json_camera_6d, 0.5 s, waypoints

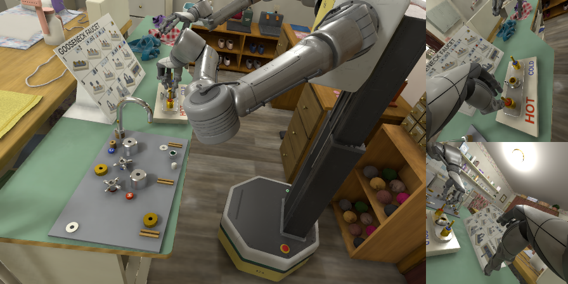R -186 -482 1196, -50 86 13, -44 -12 -89, 104, tips 9 -10 133, 25 112 135, 6 113 135, -11 113 131. L -160 -209 980, -13 74 66, 66 56 -50, 16, tips 16 -34 134, 26 -67 136, 7 -67 136, -11 -43 71. Base. Camera 1479, 12 -75 -66
{"right": {"position": [-0.186, -0.482, 1.196], "rotation": [0.750, 0.501, -0.432, -0.437, -0.115, -0.892], "gripper": 0.104, "thumb": [0.009, -0.010, 0.133], "index": [0.025, 0.112, 0.135], "middle": [0.006, 0.113, 0.135], "ring": [-0.011, 0.113, 0.131]}, "left": {"position": [-0.160, -0.209, 0.980], "rotation": [0.736, -0.372, 0.565, 0.664, 0.557, -0.498], "gripper": 0.016, "thumb": [0.016, -0.034, 0.134], "index": [0.026, -0.067, 0.136], "middle": [0.007, -0.067, 0.136], "ring": [-0.011, -0.043, 0.071]}, "base": [0.000, 0.000, 0.000]}

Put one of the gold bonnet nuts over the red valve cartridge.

{"right": {"position": [-0.186, -0.481, 1.197], "rotation": [0.750, 0.501, -0.432, -0.437, -0.115, -0.892], "gripper": 0.104, "thumb": [0.009, -0.010, 0.133], "index": [0.025, 0.112, 0.135], "middle": [0.007, 0.113, 0.135], "ring": [-0.011, 0.113, 0.131]}, "left": {"position": [-0.168, -0.208, 0.957], "rotation": [0.724, -0.382, 0.574, 0.677, 0.550, -0.489], "gripper": 0.027, "thumb": [0.015, -0.028, 0.134], "index": [0.026, -0.074, 0.136], "middle": [0.007, -0.073, 0.136], "ring": [-0.011, -0.044, 0.070]}, "base": [0.000, 0.000, 0.000]}
